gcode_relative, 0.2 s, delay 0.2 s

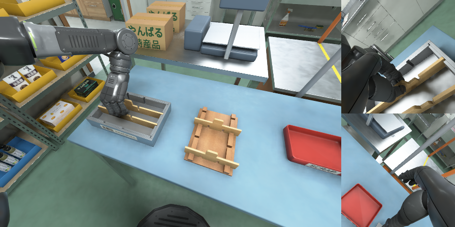R 399 -436 303, 0 0 -100, 100 0 0, 96, tips 15 -12 123, 21 106 124, 4 106 125, -13 107 122, -28 104 102. L 456 248 71, -3 -4 -100, 96 -27 -2, 1, tips 15 -39 125, 21 -55 126, 4 -55 126, -13 -49 122, -28 -51 109. Base. Camera 162 10 449, 62 11 -78, 14 -99 -3

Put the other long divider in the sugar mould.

T2 G91 G1 X0.0 Y-0.4 Z1.2 A0.0 B0.0 C0.0 S0.0
